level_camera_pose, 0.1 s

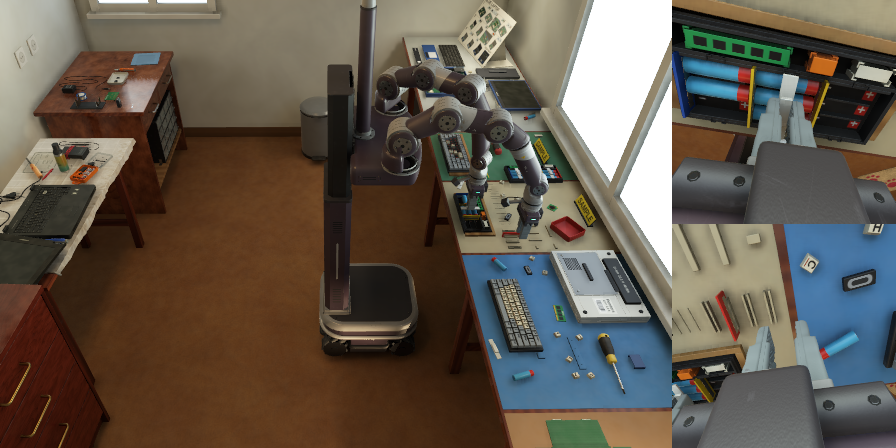R 684 1339 1471, 0 100 1, 2 1 -100, 24. L 544 1387 1685, -1 100 1, 2 1 -100, 11. Base. Camera 1435, 0 66 75, 100 0 0
R671835618500600501502501400024 L636847671499600501502501400011 B500500500

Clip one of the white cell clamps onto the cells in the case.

L636849671499600501502501400000
